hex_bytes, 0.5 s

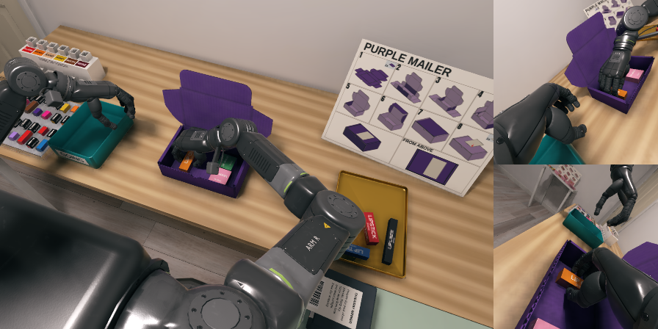R -155 725 507, -22 97 8, -92 -24 32, 30, tips 14 24 124, 21 69 125, 4 69 125, -13 69 122, -28 67 110. L -319 611 558, 26 96 -10, -75 14 -65, 36, tips 15 -21 124, 21 -72 125, 4 -72 125, -12 -73 122, -28 -75 109. Base. Camera 754, 1 83 56, 100 -2 0

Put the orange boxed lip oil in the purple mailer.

8058764538017FF85BADD8008008008008008008008008008008198017FF84B8008008008008008008009F7800800800800800800800800800800800800800800800800800800
